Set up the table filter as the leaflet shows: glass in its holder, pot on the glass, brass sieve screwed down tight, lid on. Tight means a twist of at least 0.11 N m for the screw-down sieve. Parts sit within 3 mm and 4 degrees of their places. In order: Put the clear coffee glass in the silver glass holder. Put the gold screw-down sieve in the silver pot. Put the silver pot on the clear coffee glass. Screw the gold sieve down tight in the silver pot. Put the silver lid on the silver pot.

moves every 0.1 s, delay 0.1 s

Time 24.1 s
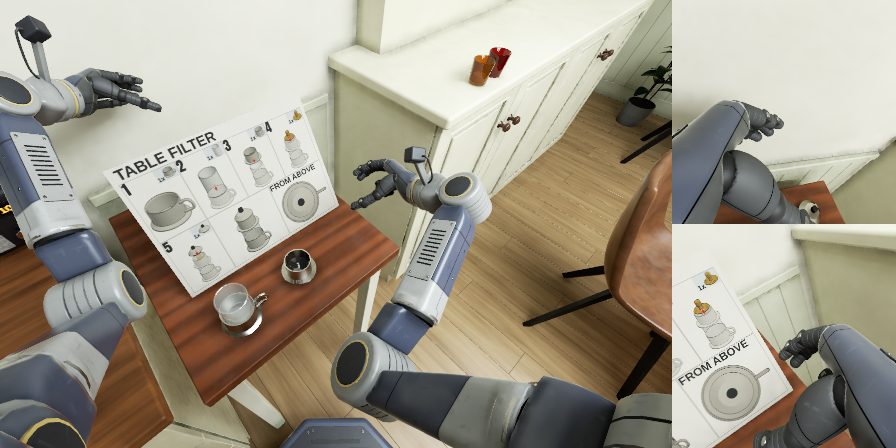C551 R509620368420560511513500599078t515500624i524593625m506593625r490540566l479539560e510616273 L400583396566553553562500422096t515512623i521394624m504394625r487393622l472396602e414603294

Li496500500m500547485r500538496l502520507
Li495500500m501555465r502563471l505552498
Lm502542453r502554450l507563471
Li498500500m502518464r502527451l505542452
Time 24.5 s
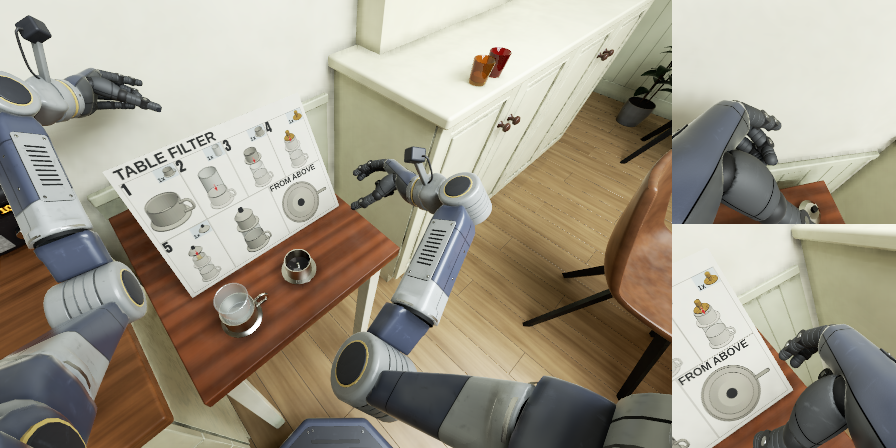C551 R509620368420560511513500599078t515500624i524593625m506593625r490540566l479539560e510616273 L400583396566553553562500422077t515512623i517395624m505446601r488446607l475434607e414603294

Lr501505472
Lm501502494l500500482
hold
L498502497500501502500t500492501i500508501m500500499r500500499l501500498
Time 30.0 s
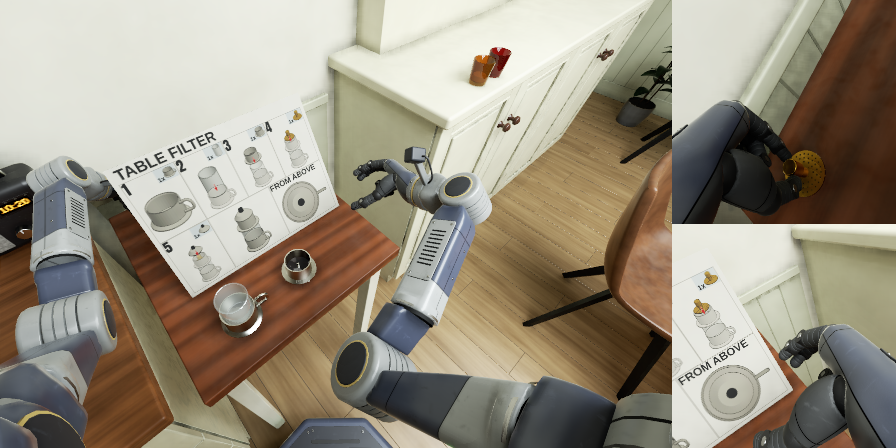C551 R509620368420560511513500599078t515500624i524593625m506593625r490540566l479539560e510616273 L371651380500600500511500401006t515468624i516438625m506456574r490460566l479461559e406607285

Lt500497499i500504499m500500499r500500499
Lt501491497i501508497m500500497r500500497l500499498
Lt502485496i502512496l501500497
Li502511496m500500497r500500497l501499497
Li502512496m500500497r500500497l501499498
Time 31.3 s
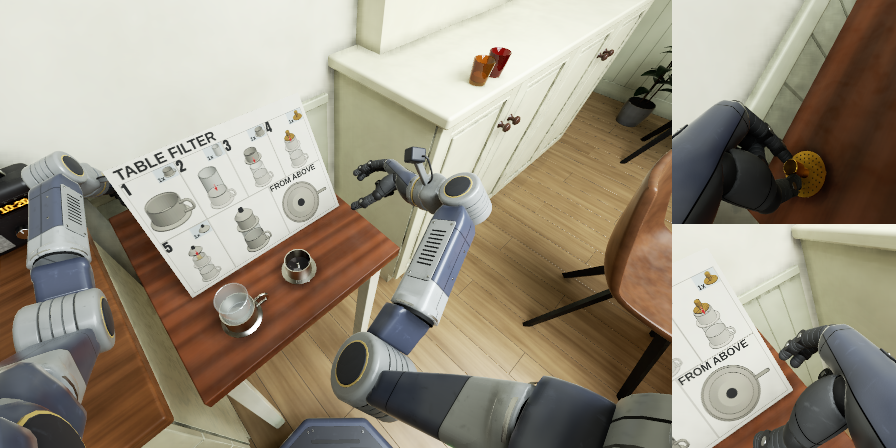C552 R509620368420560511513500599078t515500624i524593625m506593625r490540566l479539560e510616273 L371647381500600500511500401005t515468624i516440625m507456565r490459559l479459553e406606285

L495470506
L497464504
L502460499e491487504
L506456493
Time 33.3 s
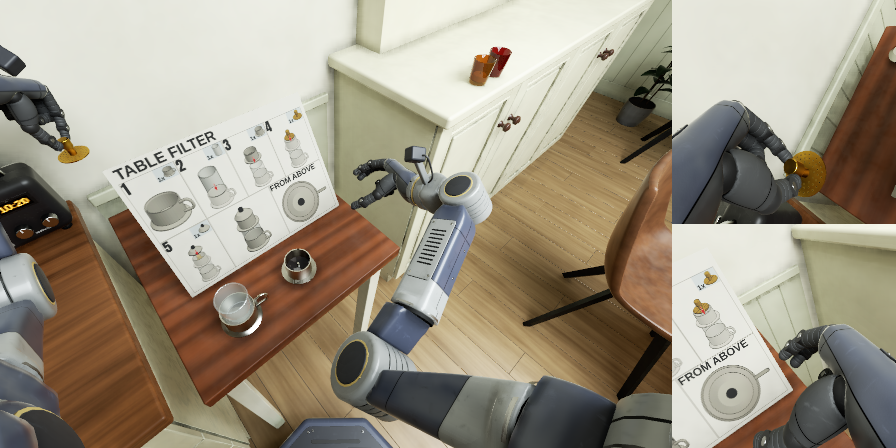C552 R509620368420560511513500599078t515500624i524593625m506593625r490540566l479539560e510616273 L373586364500600500511500401005t515467624i515439625m507455563r490457556l478458551e394589288

Li501506498l501500501 B479500525
B464499541
B453499554
B446499562
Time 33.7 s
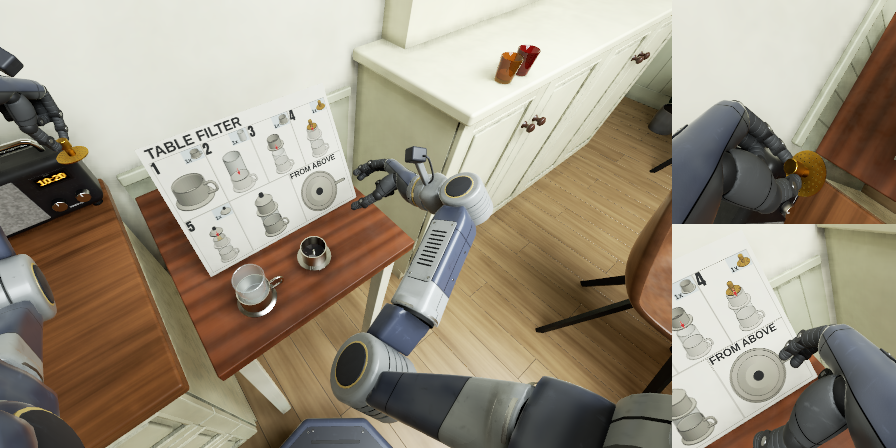C551 R509618365420560509511501599078t515500624i524593625m506593625r490540566l479539560e513613271 L373584358500600499513499401005t515467624i516439625m507455565r490457558l479459552e397587287

B443498565
B446498562
B454498554
B465499542
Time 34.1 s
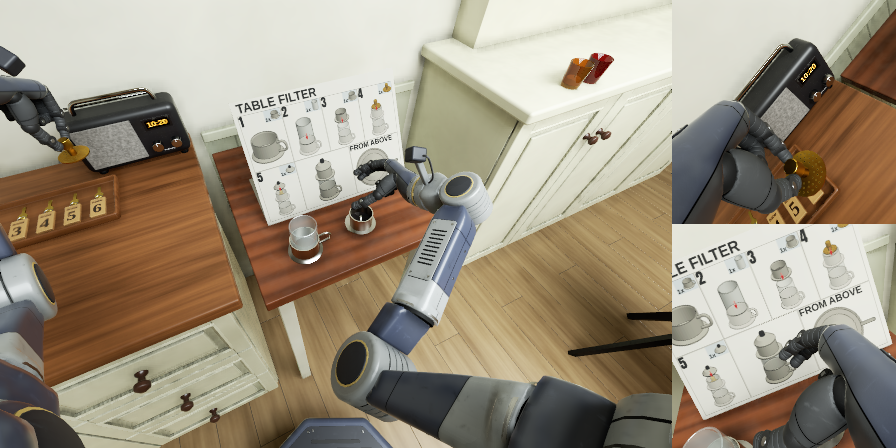C552 R511617363420560510512500599078t515500624i524593625m506593625r490540566l479539560e515614272 L375583358500600500512500401005t515467624i516439625m507455565r490457558l479459552e399587288

B478500526
hold
hold
hold
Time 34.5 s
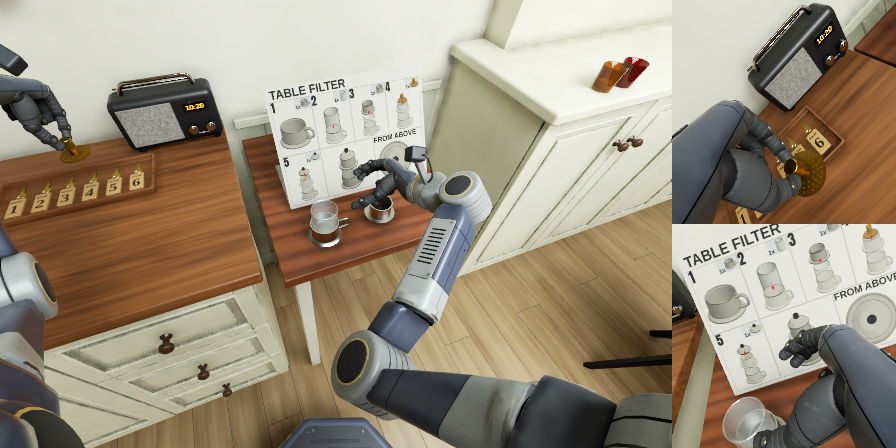C551 R513617370420560510512500599078t515500624i524593625m506593625r490540566l479539560e515613277 L377583366500600500512500401005t515467624i516439625m507455565r490457558l479459552e399587291

hold
hold
hold
hold
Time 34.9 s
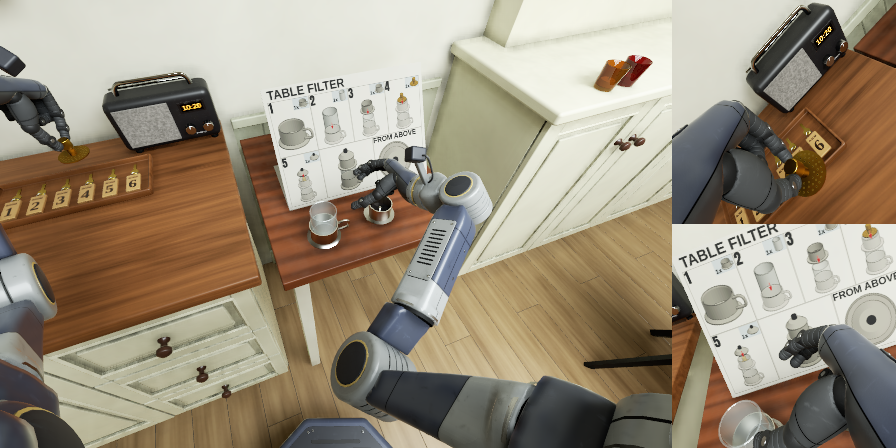C552 R512618366420560511513500599078t515500624i524593625m506593625r490540566l479539560e513614272 L376584362500600500511500401005t515467624i516439625m507455565r490457558l479459552e397587287

hold
hold
hold
R508503500t500499500i500501500m500501500
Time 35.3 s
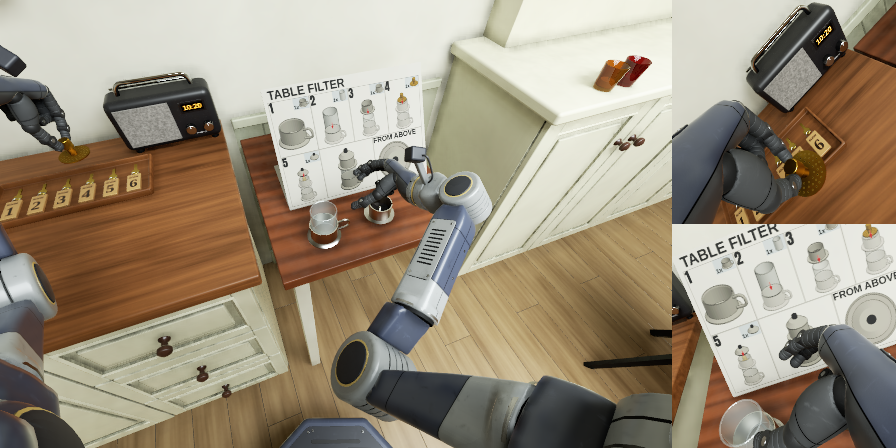C552 R512618367420560510513500599078t515500624i524593625m506593625r490540566l479539560e513614272 L377584363500600500511500401005t515467624i516439625m507455565r490457558l479459552e398587287

R517507502500502501500
R526513505500504501500i500501500
R533518508501505501500
R539522510501507502500
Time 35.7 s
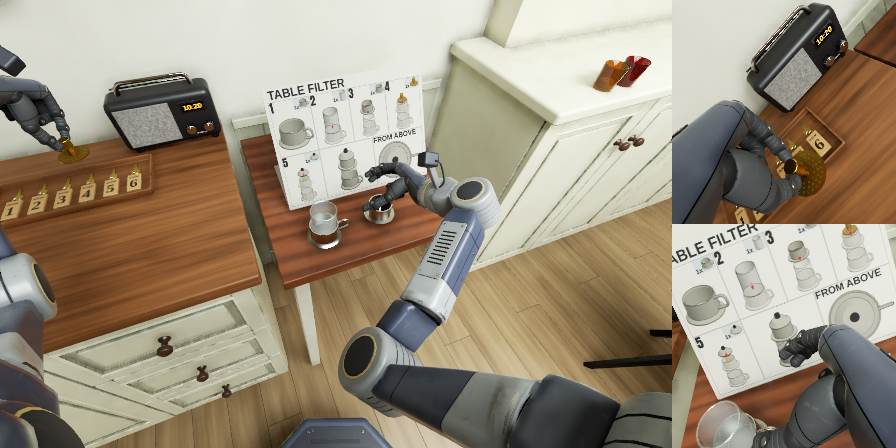C552 R520622369420559513517500599080t515499624i524594625m506594625r490540566l479539560e516614274 L377584363500600500511500401005t515467624i516439625m507455565r490457558l479459552e398587288

R542524511501508503500
R538524511500507502500e513499512
R531523510500506501500e510498512
R520519508501505501500
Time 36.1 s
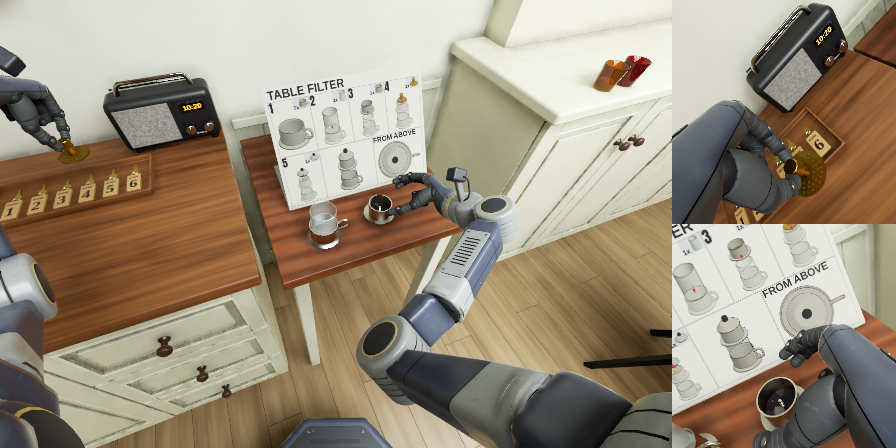C552 R537633375420556522527500596080t515499624i524594625m506594625r490540566l479539560e522616278 L377584363500600500511500401005t515467624i516439625m507455565r490457558l479459552e397587287

R510515505501504501500
R504508502
hold
hold
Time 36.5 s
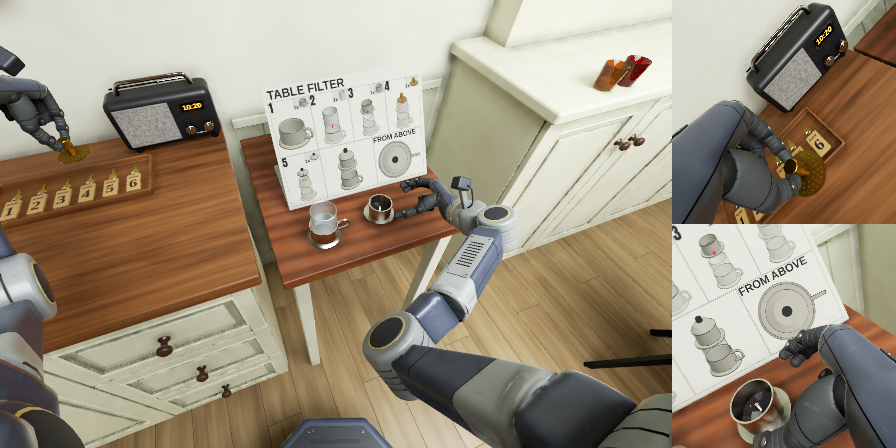C552 R541638377421555526531500595080t515499624i524594625m506594625r490540566l479539560e525616280 L376584363500600500511500401005t515467624i516439625m507455565r490457558l479459552e397587287

hold
R495504501
R489509503
R485513505
R483515505
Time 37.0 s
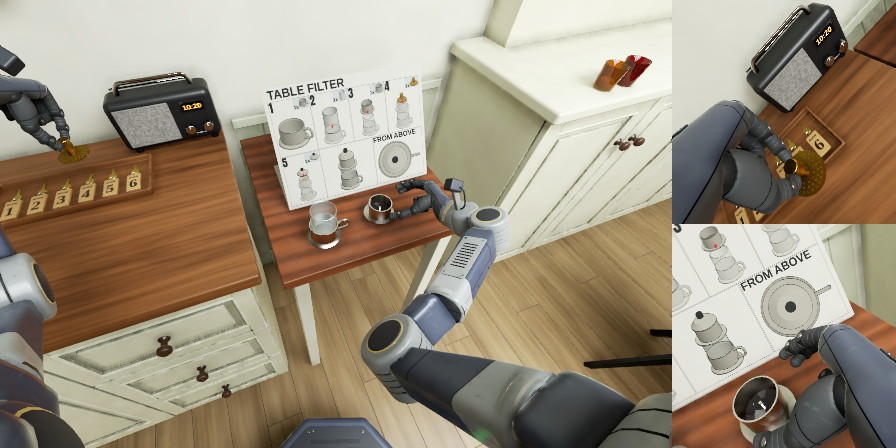C552 R538641378421555526531500595080t515499624i524594625m506594625r490540566l479539560e524616279 L376584363500600500511500401005t515467624i516439625m507455565r490457558l479459552e397587287

R484514505
R485511504
R490507502
R495504501
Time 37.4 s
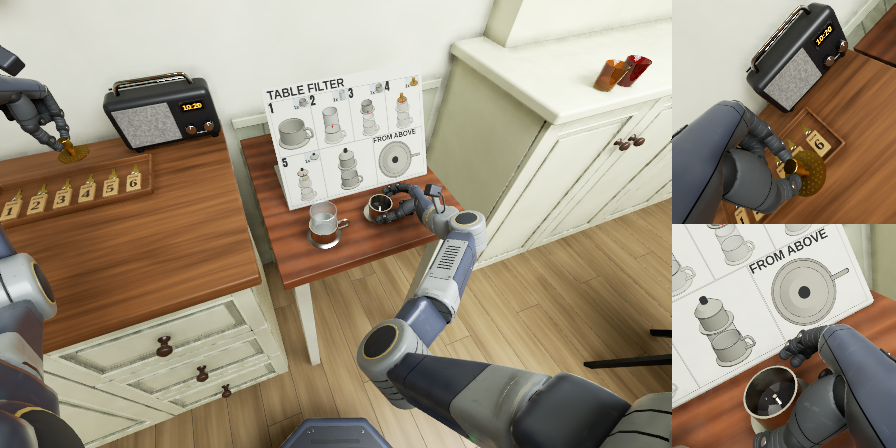C552 R530647381421555526531500595080t515499624i524594625m506594625r490540566l479539560e523616277 L377584363500600500511500401005t515467624i516439625m507455565r490457558l479459552e397587287

R498502500
R499500499
hold
hold
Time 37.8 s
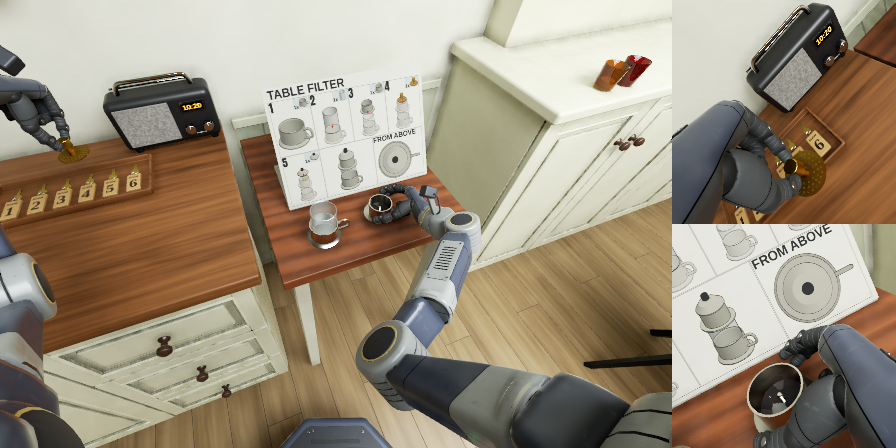C552 R529648381421555526531500595080t515499624i524594625m506594625r490540566l479539560e522616277 L377584363500600500511500401005t515467624i516439625m507455565r490457558l479459552e397587287

Rt500504500i500496500m500495500
Rt500512500i500488500m500488500
Rt500512500i500488500m500488500
Rt500512500i500489500m500488500
R501499499t500511500i500488500m500488500
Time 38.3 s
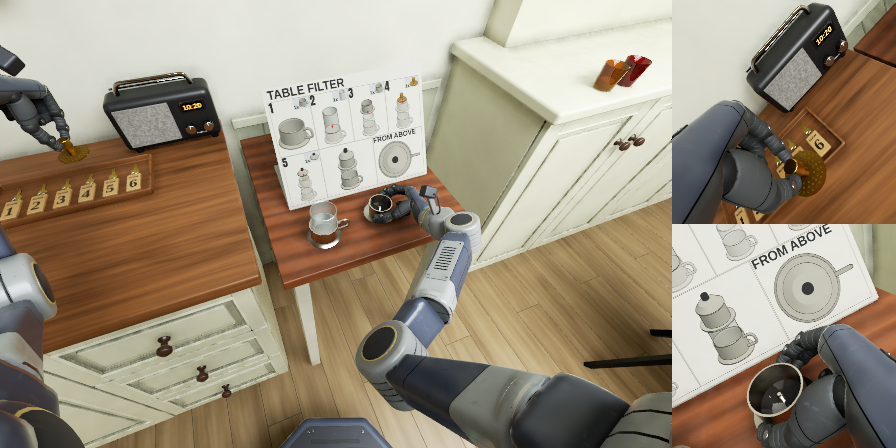C552 R529648381421555526531500595058t515510624i524583625m506582625r490540566l479539560e522616277 L377584363500600500511500401005t515467624i516439625m507455565r490457558l479459552e397587287

Rt501505500i500498500m500498500
Rt502521497i499493499m500493498r500501498l500500498
Rt503535493i498487498m499487496r500500497
Rt503537491i498484497m499484495l501500497
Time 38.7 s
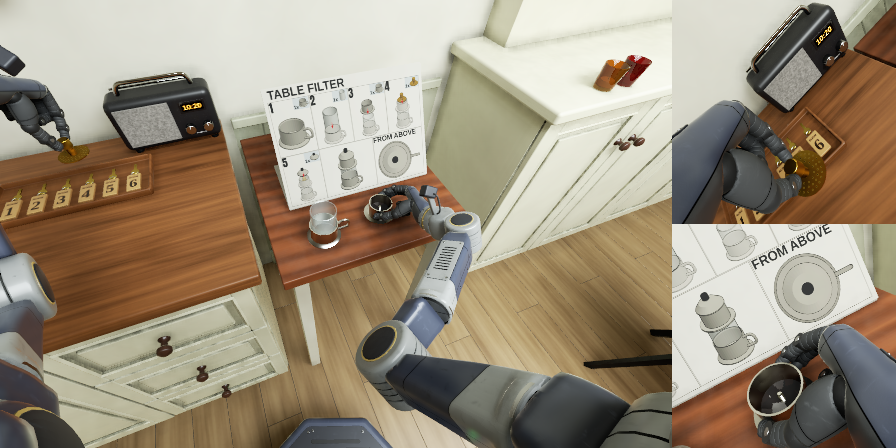C552 R529648381421555526531500595053t515512624i524580626m506581625r490540565l479539559e522616277 L377584363500600500511500401005t515467624i516439625m507455565r490457558l479459552e397587287

Rt503538490i498479496m499479494r500500497
Rr500500497l501501497
Rr500500497
Rr500500497l500500498
R501498499t502538489r500500497l500500498
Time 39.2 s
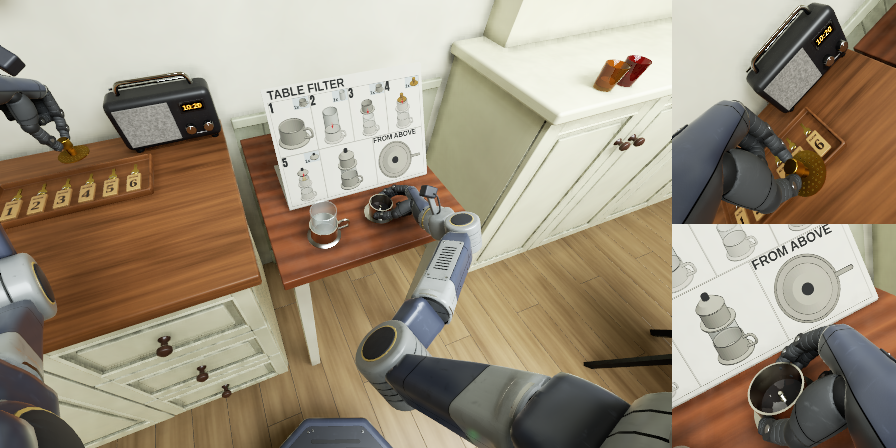C552 R529648381421555526531500595052t515513625i524580625m506580625r490540561l479540555e522616277 L377584363500600500511500401005t515467624i516439625m507455565r490457558l479459552e397587287

R499491498
R495481496500499500500r500501498l500501498
R488472494500496500500e491493502
R481466491500493500500
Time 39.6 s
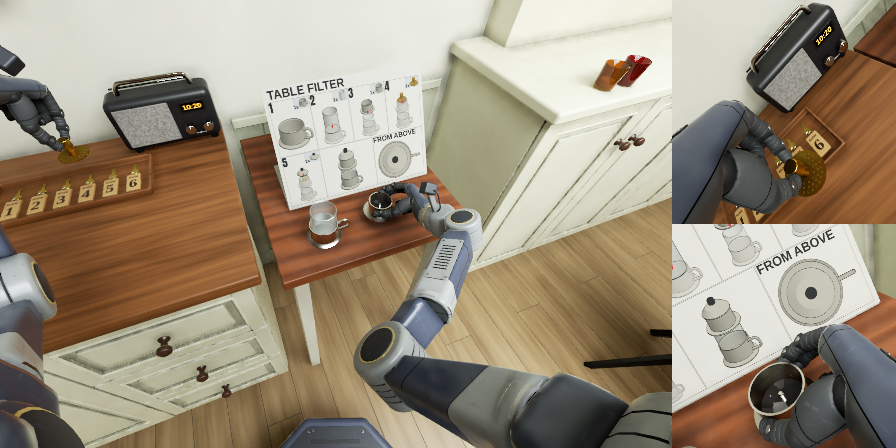C552 R528644381421555526531500595052t515513624i523580625m506580625r491540558l479540553e521616276 L377584363500600500511500401005t515467624i516439625m507455565r490457558l479459552e397587287

R475463488500492501500r499501499l500501499
R472463487500491501500
R471464486500491500500
R469466485500490500500r500502499
